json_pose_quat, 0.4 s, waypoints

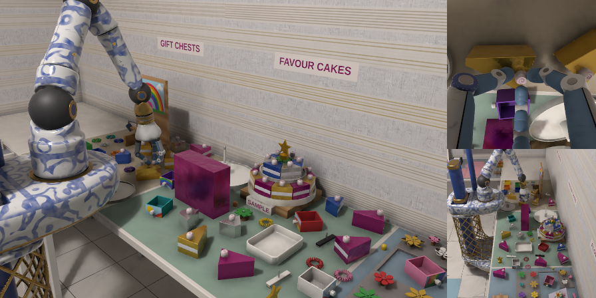R 426 98 844, 15 -2 -99, 94 -32 15, 19, tips 0 -19 145, 15 8 144, -15 8 145. Base. Camera -324 -982 1391, 67 65 -36, 70 -71 2
{"arm": {"position": [0.426, 0.098, 0.844], "rotation": [0.052, 0.811, 0.580, 0.052], "gripper": 0.019, "thumb": [0.000, -0.019, 0.145], "index": [0.015, 0.008, 0.144], "middle": [-0.015, 0.008, 0.145]}, "base": [0.000, 0.000, 0.000]}

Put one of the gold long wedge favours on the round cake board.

{"arm": {"position": [0.427, 0.099, 0.840], "rotation": [0.051, 0.811, 0.580, 0.053], "gripper": 0.007, "thumb": [0.000, -0.013, 0.145], "index": [0.007, 0.004, 0.143], "middle": [-0.007, 0.004, 0.143]}}
